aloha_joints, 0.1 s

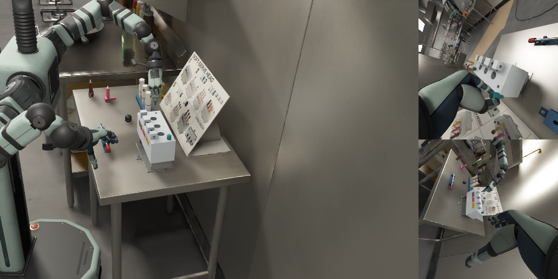R joints 126 102 95 111 85 -43 -137, 343 -382 1133, 33 16 -93, 31 91 27, 81, tips 13 -10 103, 18 89 104, 3 90 105, -11 90 102. L joints 123 47 57 107 36 -26 -111, 487 135 1036, 19 1 -98, -2 100 0, 5, tips 13 -26 104, 13 -48 105, 6 -38 53, -8 -35 48. Torso joints 764. Base. Camera 501 -1496 1954, 11 82 -56, 99 -6 10
[2.148, 0.823, 1.001, 1.862, 0.629, -0.459, -1.937, 0.06, 0.013, -0.026, 0.104, 0.013, -0.048, 0.105, 0.006, -0.038, 0.053, -0.008, -0.035, 0.048, 2.196, 1.776, 1.657, 1.929, 1.476, -0.757, -2.399, 1.00, 0.013, -0.010, 0.103, 0.018, 0.089, 0.104, 0.003, 0.090, 0.105, -0.011, 0.090, 0.102, 0.764, 0.000, 0.000, 0.000]

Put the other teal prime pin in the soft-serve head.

[2.137, 0.750, 1.031, 1.858, 0.607, -0.430, -1.862, 0.00, 0.014, -0.042, 0.098, 0.016, -0.032, 0.098, 0.006, -0.037, 0.053, -0.008, -0.036, 0.047, 2.197, 1.775, 1.657, 1.931, 1.475, -0.757, -2.396, 1.00, 0.013, -0.010, 0.103, 0.018, 0.089, 0.104, 0.003, 0.090, 0.105, -0.011, 0.090, 0.102, 0.764, 0.000, 0.000, 0.000]
